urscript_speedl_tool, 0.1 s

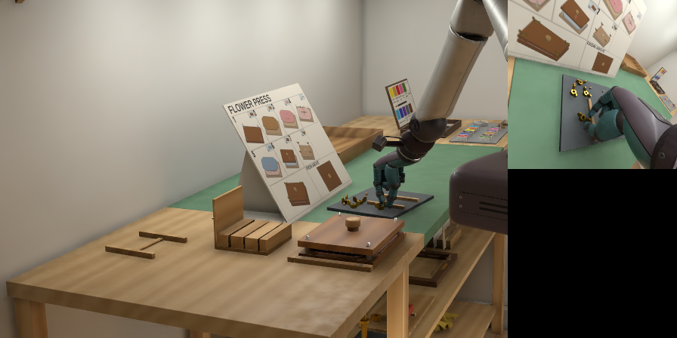R 286 477 1752, -5 99 10, -41 -11 91, 5, tips 15 32 124, 15 61 125, 6 44 74, -10 40 66, -21 39 60. Base. Camera 505, -1 22 98, 100 4 0

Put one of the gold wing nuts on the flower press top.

speedl(in_tool([0.000, 0.000, 0.000, 0.00, 0.00, 0.00]), a=5)
rq_move(254)
set_thumb([-0.003, 0.046, 0.002])
set_index([0.013, -0.044, -0.005])
set_middle([0.000, 0.000, 0.000])
set_ring([0.000, 0.000, 0.000])
set_little([0.000, 0.000, 0.000])
set_base([0.000, 0.000, 0.00])
